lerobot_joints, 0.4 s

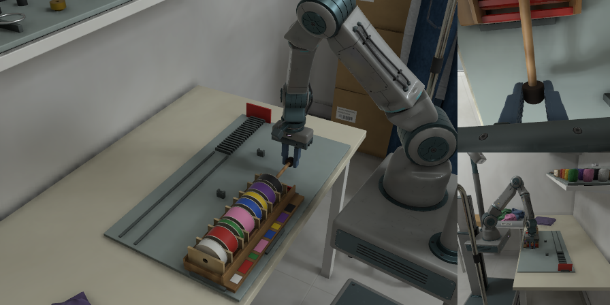R joints -32 38 -40 133 57 29 29, 420 -18 63, 0 0 -100, 100 10 0, 24. Torso joints 511. Base. Camera -146 1001 897, 51 -65 -57, -79 -61 -2
{"j1.pos": -32.1, "j2.pos": 37.7, "j3.pos": -40.4, "j4.pos": 133.0, "j5.pos": 56.7, "j6.pos": 28.5, "j7.pos": 29.1, "grip.pos": 22, "t1.pos": 511.3, "forward.pos": 0.0, "left.pos": 0.0, "turn_left.pos": 0.0}

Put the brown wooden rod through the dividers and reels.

{"j1.pos": -41.5, "j2.pos": 37.0, "j3.pos": -39.5, "j4.pos": 133.9, "j5.pos": 56.8, "j6.pos": 27.7, "j7.pos": 38.8, "grip.pos": 0, "t1.pos": 511.3, "forward.pos": 0.0, "left.pos": 0.0, "turn_left.pos": 0.0}
